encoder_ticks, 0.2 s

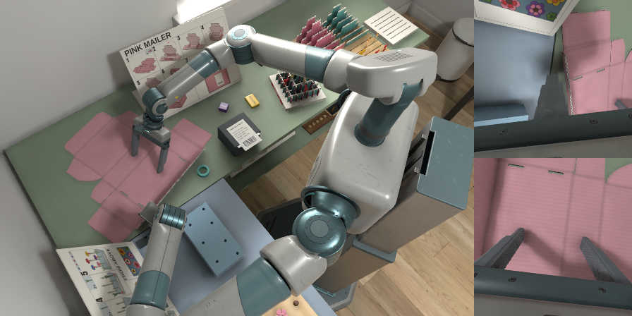R joints 77 13 -96 75 -91 55 -20, 680 83 19, 7 42 -90, 99 -17 0, 109. L joints 80 63 -103 132 -133 67 -20, 528 286 54, 42 -8 -90, 89 -16 43, 0. Torso joints 685. Base. Camera 162 520 1185, 17 -44 -88, -91 -41 3
2929,2199,959,2901,1013,2669,1816,109,2957,2762,876,3555,537,2805,1819,0,685,0,0,2048

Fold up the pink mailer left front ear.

2920,2193,953,2889,1006,2663,1813,109,2939,2758,876,3488,531,2756,1781,0,684,0,0,2048
